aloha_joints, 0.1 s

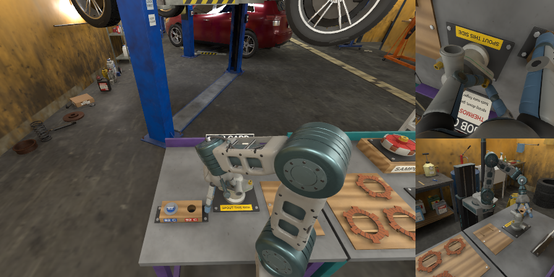R joints 13 -62 -2 131 31 44 -33, 508 82 964, 32 -20 -93, 52 85 0, 11, tips 0 -15 156, 123 0 139, 0 15 157, -124 0 139. Torso joints 572. Base. Camera 26 159 1558, 79 -3 -61, -4 -100 0
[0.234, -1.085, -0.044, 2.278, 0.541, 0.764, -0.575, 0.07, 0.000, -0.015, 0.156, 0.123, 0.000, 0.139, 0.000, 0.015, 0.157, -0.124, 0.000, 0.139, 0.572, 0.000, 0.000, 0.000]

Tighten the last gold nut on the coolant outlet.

[0.186, -0.969, 0.044, 2.157, 0.540, 0.905, -0.312, 0.00, 0.000, -0.005, 0.151, 0.116, 0.000, 0.145, 0.000, 0.000, 0.148, -0.117, 0.000, 0.145, 0.572, 0.000, 0.000, 0.000]
